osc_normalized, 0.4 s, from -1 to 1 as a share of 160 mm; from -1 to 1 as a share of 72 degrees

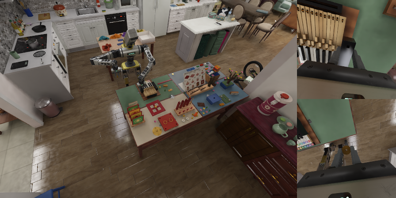R 351 -270 281, 0 0 -100, 0 -100 0, 25. L 527 0 113, 0 0 -100, 6 -100 0, 36. Base. Camera 1614 -348 1407, -55 23 -80, 36 93 3

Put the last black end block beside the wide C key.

[0.000, 0.000, 0.000, 0.000, 0.000, 0.000, 0.99, -0.001, -0.003, -0.057, 0.000, 0.000, 0.000, 1.00, 0.000, 0.000, 0.000]
